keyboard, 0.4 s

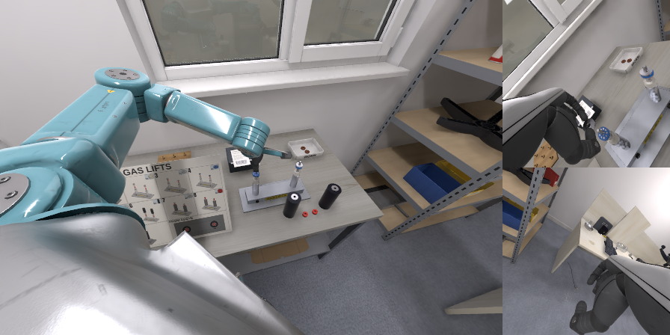R 568 358 59, 0 100 0, 98 0 -20, 22, tips 16 21 106, 17 72 108, 6 44 74. L 15 424 397, 0 100 0, 0 0 -100, 10, tips 18 -29 107, 19 -63 108, 7 -45 63. Base. Head 36 48. Camera 639, 0 74 67, 100 0 0

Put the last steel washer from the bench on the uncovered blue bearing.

L> f4 s1 x10
